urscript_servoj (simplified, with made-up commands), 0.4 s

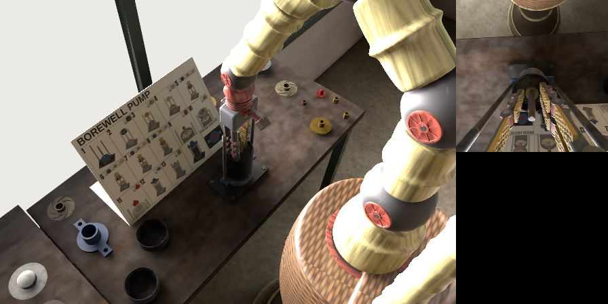R joints 15 2 42 109 0 27 -6, 437 -113 154, 0 0 -100, 16 99 0, 34. Torso joints 256. Base. Camera 82 470 1060, 33 -49 -81, -84 -55 -1
servoj([0.2698, 0.0374, 0.7314, 1.9027, -0.0087, 0.4665, -0.1040])
rq_move(189)
set_torso([0.256])
set_base([0.000, 0.000, 0.0000])

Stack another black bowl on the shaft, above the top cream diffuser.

servoj([0.2716, -0.0395, 0.6713, 1.9307, -0.0071, 0.5743, -0.1076])
set_base([0.000, 0.000, -0.0001])
